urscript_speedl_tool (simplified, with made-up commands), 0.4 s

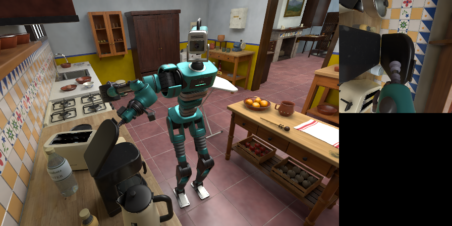R -210 333 492, -58 34 -74, 0 -91 -42, 40. Camera 663, -2 49 87, 100 5 0

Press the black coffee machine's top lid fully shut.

speedl(in_tool([0.084, -0.172, -0.058, 0.55, 0.30, -0.07]), a=5)
rq_move(0)
